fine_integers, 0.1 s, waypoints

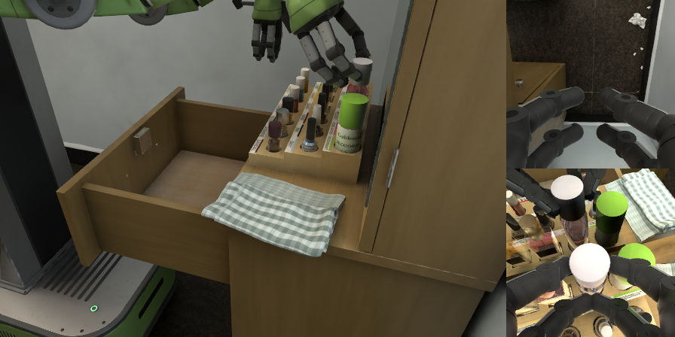R 690 0 329, 62 -16 -77, -26 -97 0, 24, tips 19 -20 146, 18 20 146, -18 5 145, -18 -5 145. L 451 372 211, 0 0 -100, -1 100 0, 12, tips 18 14 147, 18 -14 146, -18 -14 146, -18 14 147. Base. Camera 725 -613 564, -24 78 -57, 95 30 1
69009,28,32935,28478,-3755,10393,2421,1867,-2013,14630,1842,2008,14615,-1842,523,14512,-1842,-482,14498,45135,37195,21107,-93,31409,-36,1157,1844,1403,14677,1842,-1354,14633,-1842,-1388,14645,-1842,1360,14677,0,0,0

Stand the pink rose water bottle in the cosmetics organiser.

69015,25,32350,28483,-3762,10395,1016,1864,-38,13830,1842,-785,13418,-1842,-1871,13118,-1842,1897,13106,45096,37151,21179,-251,31394,13,1133,1844,1411,14678,1842,-1379,14642,-1842,-1436,14682,-1842,1394,14707,-25,13,4
